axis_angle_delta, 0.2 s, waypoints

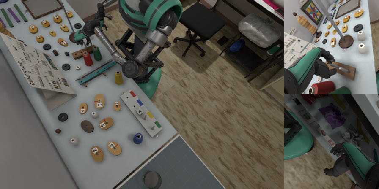R 114 -367 624, -34 -8 -94, 91 25 -35, 60, tips 15 9 124, 21 84 125, 4 85 125, -12 85 122, -28 86 109. L 364 -148 850, 1 0 -100, -63 78 -1, 20, tips 15 -29 125, 24 -65 125, 7 -65 125, -10 -40 66, -21 -39 60. Base. Camera 566 634 1698, -30 -28 -91, -79 61 7

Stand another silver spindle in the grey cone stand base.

right position: 0.0 -0.1 0.0; rotation: -0.68 0.13 0.72 0.6; gripper: 6.0; thumb: 0.0 0.0 0.0; index: 0.0 0.1 0.0; middle: 0.0 0.0 0.0; ring: 0.0 -0.1 0.0
left position: 0.0 0.0 0.1; rotation: -0.96 -0.22 0.15 0.3; gripper: 1.2; thumb: 0.0 -0.5 0.0; index: 0.0 0.4 0.0; middle: 0.0 0.3 0.0; ring: 0.0 0.0 0.0; little: 0.1 0.0 0.0
base: 0.0 0.0 0.0
